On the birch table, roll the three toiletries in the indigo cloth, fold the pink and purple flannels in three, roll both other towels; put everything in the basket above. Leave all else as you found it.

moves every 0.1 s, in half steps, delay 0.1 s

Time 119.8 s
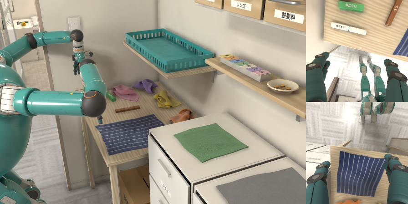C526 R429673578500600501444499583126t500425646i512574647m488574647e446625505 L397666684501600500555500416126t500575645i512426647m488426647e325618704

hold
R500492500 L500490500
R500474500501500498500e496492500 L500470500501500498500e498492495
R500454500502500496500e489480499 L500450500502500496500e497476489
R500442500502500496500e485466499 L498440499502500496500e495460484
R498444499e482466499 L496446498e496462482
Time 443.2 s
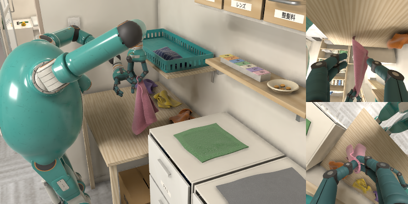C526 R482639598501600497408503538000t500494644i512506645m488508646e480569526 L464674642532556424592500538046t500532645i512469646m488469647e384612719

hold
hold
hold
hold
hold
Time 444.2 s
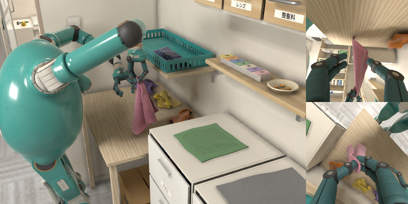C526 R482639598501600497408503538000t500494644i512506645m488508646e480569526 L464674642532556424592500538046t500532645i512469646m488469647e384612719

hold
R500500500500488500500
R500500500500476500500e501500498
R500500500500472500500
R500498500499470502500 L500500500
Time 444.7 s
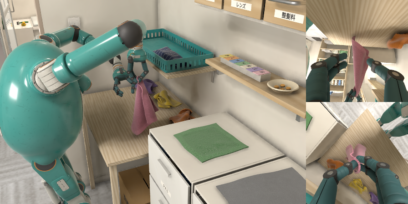C526 R482639599502600497403503525000t500494644i512506645m488508646e480569526 L464674642532556424592500538046t500532645i512469646m488469647e384612719

R500498500499470502500
R500498500499472502500
R500498500500472500500
R500500500500472500500e501500498
R500500500499472502500
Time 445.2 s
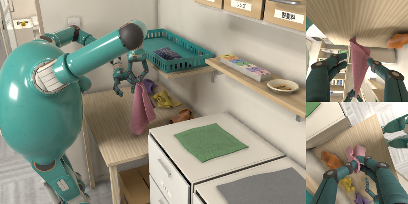C526 R482638598502600497400502500000t500494644i512506645m488508646e481571526 L464674642532556424592500538046t500532645i512469646m488469647e384612719

R500498500499472502500
R500496500500472500500
R500498500500472500500
R500498500499472502500
R500498500499472502500
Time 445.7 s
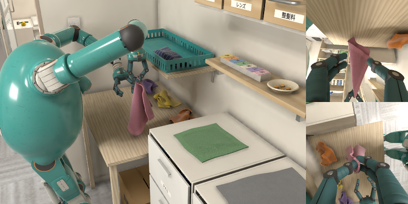C526 R482638598502600497405501470000t500494644i512506645m488508645e482572526 L464674642532556424592500538046t500532645i512469646m488469647e384612719

R500498500499472502500e498500499
R500498500502472501500
R499498502502472501500
R498500499499472502500
R500496500499470502500
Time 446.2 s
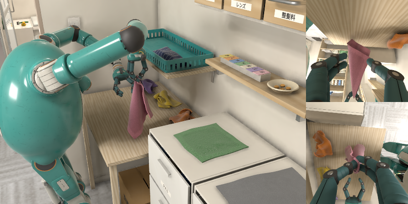C526 R482637598501600497416500445000t500494644i512506645m488508645e482573525 L464674642532556424592500538046t500532645i512469646m488469647e384612719

R500498500499472502500
R500498500500472500500
R500496500500472500500e500498500
R500498500500472500500
R500498500499472502500
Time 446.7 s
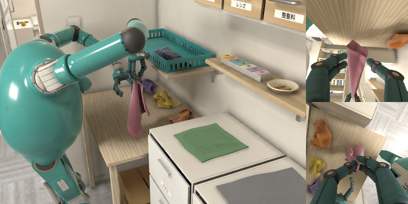C526 R482637598502600497434499425000t500494643i512506645m488508645e482574525 L464674642532556424592500538046t500532645i512469646m488469647e384612719

R500498500499472502500
R500500500500472500500
R500498500500472500500
R500498500499472502500
R500500500499470502500e499500502
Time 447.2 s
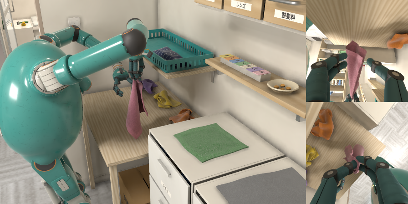C526 R482636598501600497457498410000t500494643i512505645m488508645e483576525 L464674642532556424592500538046t500532645i512469646m488469647e384612719

R500500500500470500500
R499498502500472500500
R500500500499474502500
R500498500499484502500
R500500500
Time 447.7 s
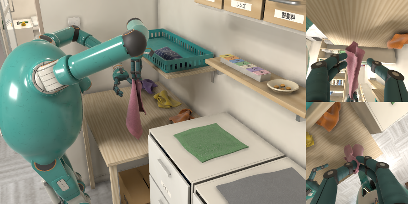C526 R482636599501600497480497402000t500495643i512505645m488508645e483576525 L464674642532556424592500538046t500532645i512469646m488469647e384612719

hold
hold
hold
hold
hold
hold
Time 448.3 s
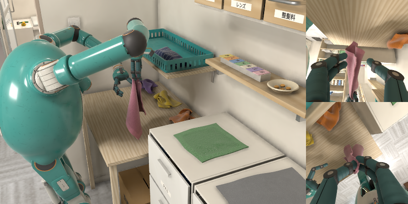C526 R482636599501600497480497402000t500495643i512505645m488508645e483577525 L464674642532556424592500538046t500532645i512469646m488469647e384612719

hold
hold
hold
hold
hold
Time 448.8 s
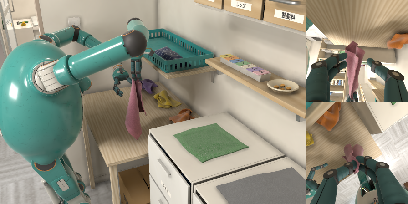C526 R482636599501600497480497402000t500495643i512505645m488508645e483577525 L464674642532556424592500538046t500532645i512469646m488469647e384612719

hold
hold
hold
hold
hold
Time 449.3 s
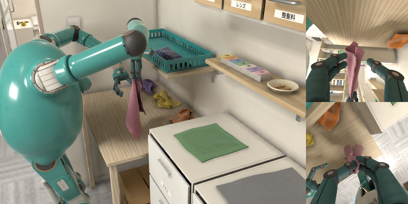C526 R482636599501600497480497402000t500495643i512505645m488508645e483577525 L464674642532556424592500538046t500532645i512469646m488469647e384612719

hold
hold
hold
hold
hold
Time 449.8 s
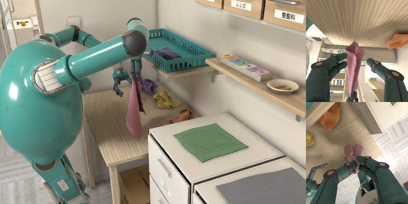C526 R482636599501600497480497402000t500495643i512505645m488508645e483577525 L464674642532556424592500538046t500532645i512469646m488469647e384612719

hold
hold
hold
hold
hold
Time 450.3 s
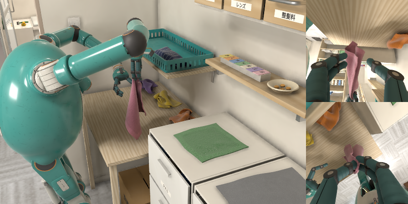C526 R482636599501600497480497402000t500495643i512505645m488508645e483577525 L464674642532556424592500538046t500532645i512469646m488469647e384612719

hold
hold
hold
hold
hold
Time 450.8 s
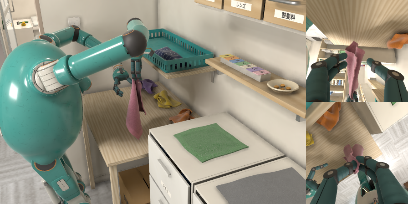C526 R482636599501600497480497402000t500495643i512505645m488508645e483577525 L464674642532556424592500538046t500532645i512469646m488469647e384612719

hold
hold
L501500498
L505500485498500499500
L512498470
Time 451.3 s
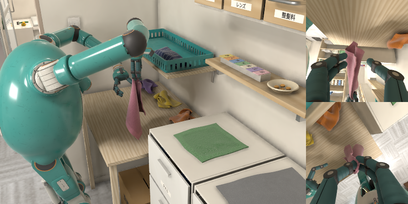C526 R482636599501600497480497402000t500495643i512505645m488508645e483577525 L464674641532556423592500538046t500532645i512469646m488469647e385613718

L520496452496500500500
L525496439
L526498437496500498500
L522498444
L517506455
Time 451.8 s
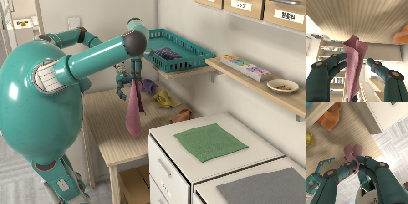C526 R482636599501600497480497402000t500495643i512505645m488508645e483577525 L470674625532553422592501538046t500532645i512469646m488469647e397614714

L515510463
L513518468
L511520472
L508518479
L506514487
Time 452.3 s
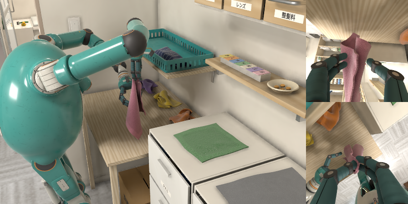C526 R482636599501600497480497402000t500495643i512505645m488508645e483577525 L474678617532553422592501538046t500532645i512469646m488469647e405616710

L503508493
hold
L500500500
Lt500497500i500503500m500503500
Lt500496499
Lt500497500m500503500
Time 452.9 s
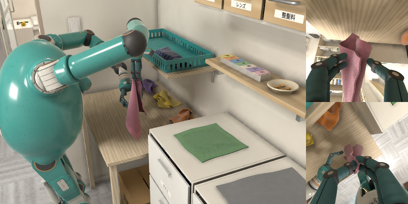C526 R482636599501600497480497402000t500495643i512505645m488508645e483577525 L474679616532553422592500538044t500531645i512470646m488470647e406617709

Lt500495499i500504499m500504499
Lt500498500i500503500m500503500
Lt500498500
Lt500493498i500506499m500506499
Lt500499500i500501500m500501500
Lt500493499i500506499m500506499
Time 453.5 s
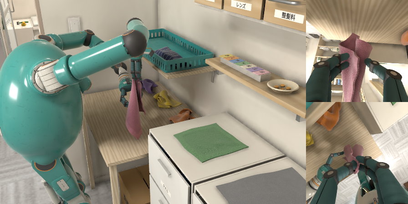C526 R482636599501600497480497402000t500495643i512505645m488508645e483577525 L474679616532553422592500538031t500524644i512476646m488476646e406617709

Lt500500501i500501500m500501500
Lt500499501i500502501m500502501
Lm500501500
Lt500494498i500504499m500505499
Lt500498500i500502500m500502500
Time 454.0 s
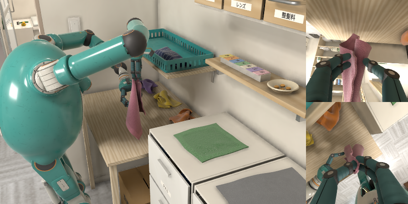C526 R482636599501600497480497402000t500495643i512505645m488508645e483577525 L474679616532553422592500538027t500523645i512478647m488478646e406617709

Lt500493498i500505498m500505499
Lt500502501i500499501m500499501
Lt500495499i500504499m500504499
Lt500491497i500508498m500508498
Lt500486495i500512496m500511496
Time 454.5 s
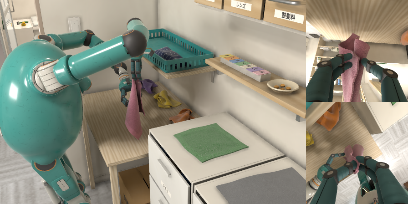C526 R482636599501600497480497402000t500495643i512505645m488508645e483577525 L474679616532553422592500538018t500517644i512482646m488482646e406617709

Li500510497m500510497
Lt500492497i500507498m500507498
Li500505499m500506498
Lt500494498i500505499m500506498
Lm500507498
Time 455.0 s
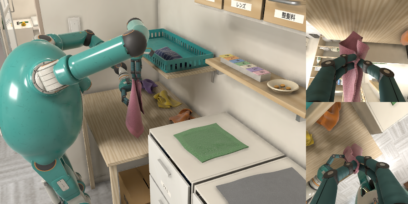C526 R482636599501600497480497402000t500495643i512505645m488508645e483577525 L474679616532553422592500538000t500508641i512491643m488490644e406617709

Lt500493498i500505499
hold
Lt500492497i500506498
Lm500508498
Li500507498
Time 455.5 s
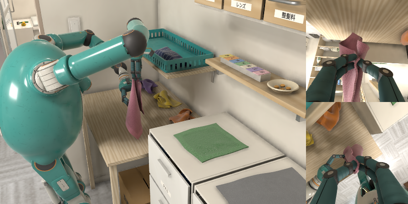C526 R482636599501600497480497402000t500495643i512505645m488508645e483577525 L474679616532553422592500538000t500507642i512492644m488490645e406617709

Lt500492497m500509497
hold
Lt500490496i500507497m500509496
hold
Li500508497
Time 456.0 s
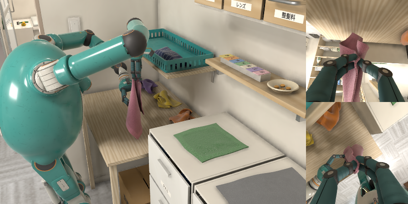C526 R482636599501600497480497402000t500495643i512505645m488508645e483577525 L474679616532553422592500538000t500507643i512493645m488491645e406617709

hold
hold
Lm500510497
Lm500510496
Lt500490495
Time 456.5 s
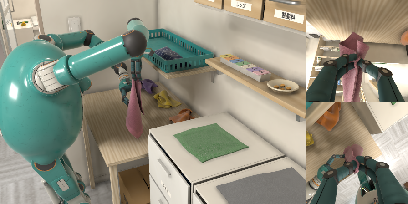C526 R482636599501600497480497402000t500495643i512505645m488508646e483577525 L474679616532553422592500538000t500507643i512493645m488491645e406617709

Lm500510496
hold
hold
hold
Lt500489495
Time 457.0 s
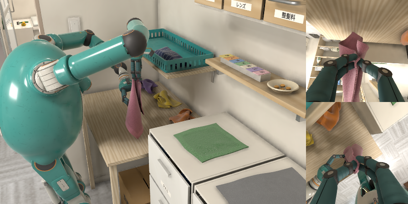C526 R482636599501600497480497402000t500495643i512505645m488508646e483577525 L474679616532553422592500538000t500507643i512493645m488491646e406617709

hold
hold
Li500508497
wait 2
R499500497502508501500 L496496505505500503500i500509496m500511496
R495502496504518502500 L488492512513500506500
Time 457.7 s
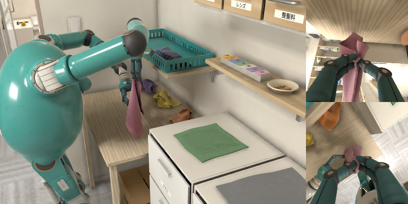C526 R482636599501600497479497402000t500495643i512505645m488508646e483577525 L474679616532554422592501538000t500507643i512493645m488491646e406615709

R493504492504522502500 L481486522517500506500
R489506490504522502500 L476482528517500506500
R486508491503522504500 L473480529516502508500e494426499
R488508492503522504500e497496488 L473482529516502508500
R490510493504520502500 L476482526517500506500
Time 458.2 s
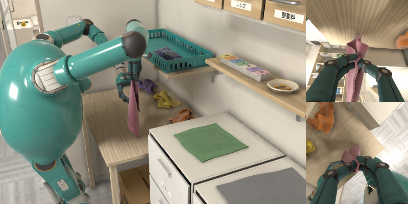C526 R479638596498600500459499409000t500495643i512505645m488508646e483577521 L468675623528567431593500538000t500507643i512493645m488492646e405596709

R489506495504520502500 L478480523517500506500
R489510495501522503500 L479480521516500508500
R491510496501522503500 L479480521516500508500
R490512498504520502500 L480480519516502508500
R488512497504520502500 L481480517516502508500
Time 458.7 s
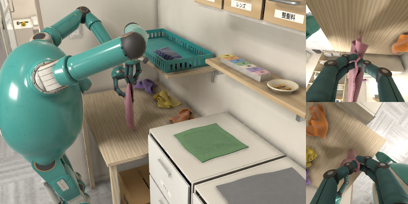C526 R476640595497600502443500418000t500494643i512505645m488508646e483577519 L462670629525577441592500538000t500507643i512493645m488492646e403582706

R489512495503522504500 L481478517516500508500
R488512497503522504500 L481476517515500505500
R487514498504520502500 L481478517514500507500
R488514501504520502500 L481478517516500508500
R488514501503520504500e498496499 L482476516516500508500
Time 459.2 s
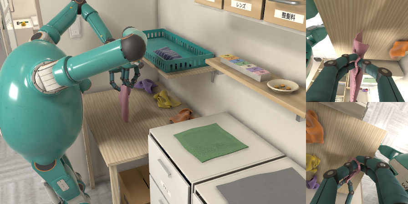C526 R473644595496600507427501432000t500494644i512506645m488508646e483578516 L456664635519587455592500538000t500507643i512493645m488492646e399567700

R486516502503522504500 L482474514516500508500
R485518504502522501500 L482474514517500506500
R483518503502520501500 L481470513517502506500
R482520505504520502500 L478470514516502508500
R483520508503522504500 L481470513516500508500e482482496
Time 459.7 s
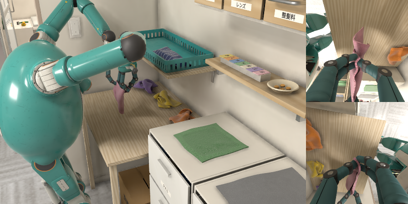C526 R469649595495599510414501448000t500494644i512506645m488508646e483578516 L450657640513594469593500538000t500507643i512493645m488492646e395557696

R486516507503522504500 L485476508516500508500
R489510504504518502500 L490486506514500507500
R496506500502510501500 L496494503509500504500
R500502500500504500500 L500496500
hold
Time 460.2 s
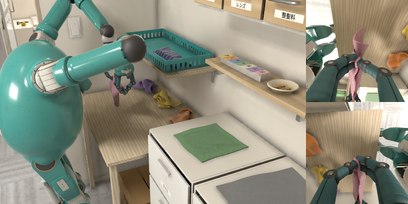C526 R466652597495599513408500462000t500494644i512506645m488508646e483579517 L447652642508598481593500538000t500507643i512493645m488492646e395554693

hold
hold
hold
hold
hold
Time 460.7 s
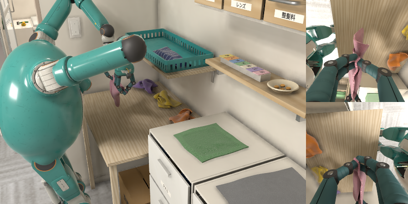C526 R466652597495599513407500462000t500494644i512506645m488508646e483579517 L447652642508598481593500538000t500507643i512493645m488492646e395554693

hold
hold
R503494499498492499500 L504506497493500497500
R508490497498482499500 L507514494486500493500
R513486495496478498500 L512522493484500492500
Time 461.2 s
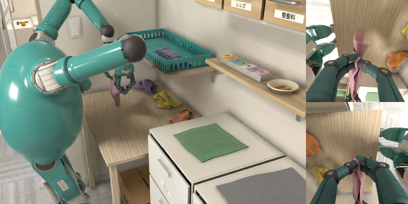C526 R466651597495599512409501458000t500494644i512506645m488508646e483579517 L448653641509597477593500538000t500507643i512493645m488492646e394557696

R516482494496478498500 L519528489484500492500
R519478493496478498500 L522530486483500494500
R519478493496478498500 L520530485485500495500t500489495
R517482497497480496500 L518526484486498493500
R514484498497480496500 L518524484484498492500
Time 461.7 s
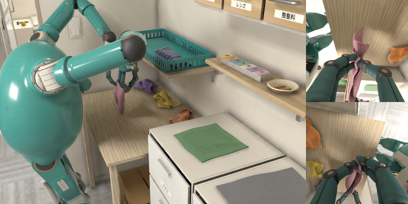C526 R470646595494599508419500441000t500494644i512506645m488508646e483578516 L453660638514592464593500538000t500507643i512493645m488492646e398564699

R513484500498480499500e498492504 L518524484484500492500i500509496
R513486502498478499500e497492505 L520524485484500492500
R513486502497478496500 L520522485484500492500m500511495
R511486501497480496500 L519520483484500492500
R510490502496480498500 L518524482483500494500
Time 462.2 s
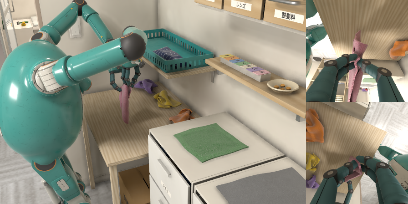C526 R475642595496600505434501425000t500494643i512505645m488508646e482577518 L459667633521583449593500538000t500507643i512493645m488492646e402576704

R512488503496478498500 L520522481483500494500
R511488505497478496500 L523520480484500492500
R511488505497480496500 L521520479484500492500
R511490505498480499500 L519520478484500492500
R509492504498480499500 L518518480484500492500
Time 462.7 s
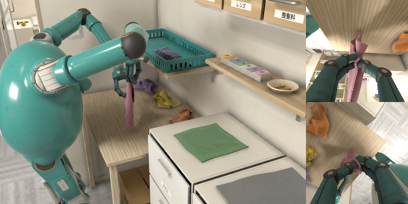C526 R478639596498600501450500413000t500495643i512505645m488508646e483577521 L465672627526573437593500538000t500507643i512493645m488492646e404591708

R509494504497484496500 L520516481485498495500
R511492505497490496500 L521514479486498496500
R511492505498494499500 L521514479489500495500
R508494506498494499500 L519514478489500495500
R508496506499494497500 L518514480487500494500
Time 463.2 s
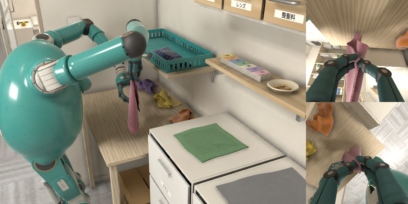C526 R480637597499600499461499408000t500495643i512505645m488508646e483577523 L471676621530563428592500538000t500507643i512493645m488492646e407605709

R508496506497494496500 L517512484487500494500
R505496504496492498500e498492510 L512508488487500494500
R503498504498494499500 L508504493489500495500
L502502496492500498500t500492497i500506498m500507497
R500500500500498500500 Lt500501500i500499500m500500499
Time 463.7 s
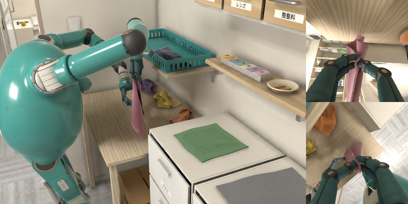C526 R482636598501600497466497406000t500495643i512505645m488508646e483576525 L474678617532554422593499538000t500507643i512493645m488492646e405616709

Lt500507502i500494502m500495501
Lt500508502i500493502
Lt500508502i500493502m500495501
Li500495500m500495500
Lt500503500
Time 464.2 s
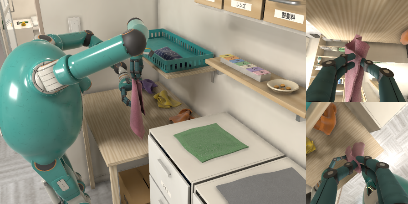C526 R482636599501600497467497406000t500495643i512505645m488508646e483576525 L474678617532552421593500538011t500515646i512487647m488487647e405618709

L498500499
Lm500499500
Lt500503500i500497500m500497500
Li500497500
hold
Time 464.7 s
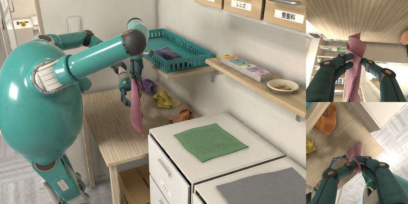C526 R482636598501600497467497406000t500495643i512505645m488508646e483576525 L474678616532553421593500538017t500518646i512484646m488483647e405618709

hold
Lt500503500i500497500m500497500
Li500497500
hold
hold
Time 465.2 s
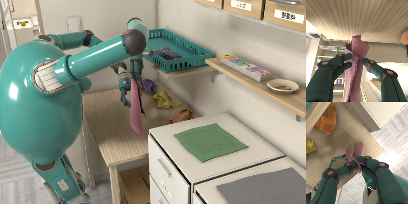C526 R482636598501600497467497406000t500495643i512505645m488508646e483576525 L474678616532553421593500538025t500522646i512480647m488480647e405618709

hold
hold
hold
hold
hold
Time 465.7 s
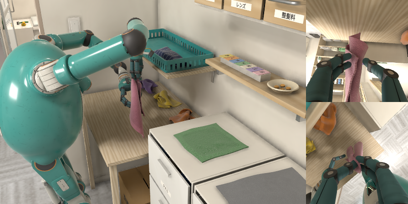C526 R482636598501600497467497406000t500495643i512505645m488508646e483576525 L474678616532553421593500538026t500522646i512479647m488479647e405618709

hold
hold
hold
hold
hold
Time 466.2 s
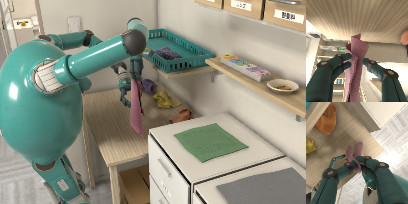C526 R482636598501600497467497406000t500495643i512505645m488508646e483576525 L474678616532553421593500538026t500522646i512479647m488479647e405618709

hold
hold
hold
hold
hold
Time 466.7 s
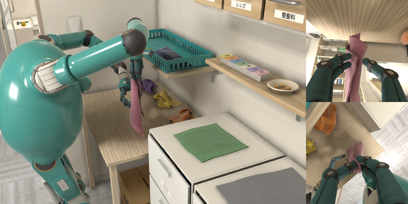C526 R482636598501600497467497406000t500495643i512505645m488508646e483576525 L474678616532553421593500538026t500522646i512479647m488479647e405618709

hold
hold
hold
hold
Lt500499500i500501500m500501500
L501502503t500495498i500503499m500504499
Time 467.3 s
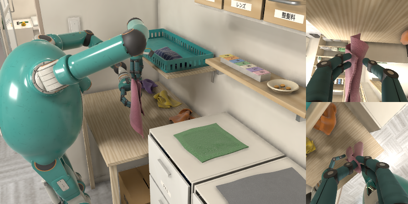C526 R482636598501600497467497406000t500495643i512505645m488508646e483576525 L474678616532553421593500538026t500522646i512479647m488479647e405618709

L505502504t500496500i500503500m500503500
L507500503t500495500i500505500m500505500
L505500503502500501500
L504500502t500496500i500504500m500505500
L502500501t500498499i500502499m500502499
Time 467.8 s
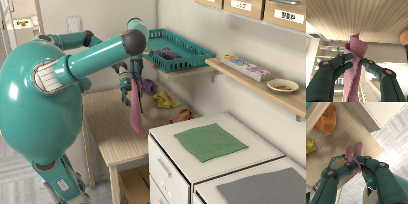C526 R482636598501600497467497406000t500495643i512505645m488508646e483576525 L475678617532553422593500538016t500517645i512484646m488484647e405617709

Lt500493497i500505498m500505498
Lt500499500i500501500m500501500
Lt500495498i500504499m500504499
L502500501t500491497i500507498m500508498
Lt500487494i500510496m500511496
